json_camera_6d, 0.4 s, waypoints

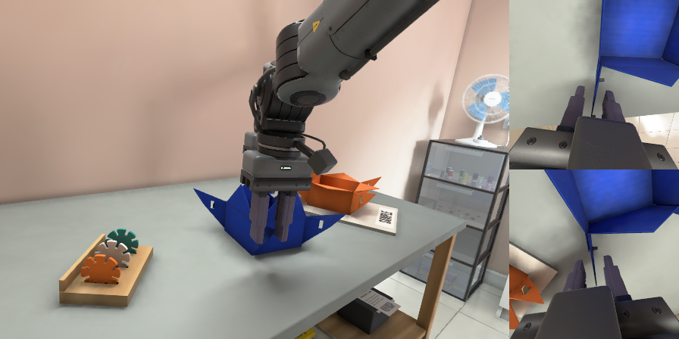R 18 41 736, -10 97 22, -90 0 -43, 30. L 22 96 500, -11 97 22, 92 1 40, 30. Base. Camera 270, 11 -97 -23
{"right": {"position": [0.018, 0.041, 0.736], "rotation": [0.419, 0.241, -0.875, -0.902, 0.004, -0.431], "gripper": 0.030}, "left": {"position": [0.022, 0.096, 0.500], "rotation": [-0.386, -0.245, 0.889, 0.916, 0.012, 0.401], "gripper": 0.030}, "base": [0.000, 0.000, 0.000]}

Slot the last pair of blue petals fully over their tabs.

{"right": {"position": [0.016, 0.060, 0.740], "rotation": [0.419, 0.241, -0.875, -0.902, 0.004, -0.431], "gripper": 0.000}, "left": {"position": [0.020, 0.115, 0.504], "rotation": [-0.387, -0.246, 0.889, 0.916, 0.011, 0.402], "gripper": 0.000}, "base": [0.000, 0.000, 0.000]}
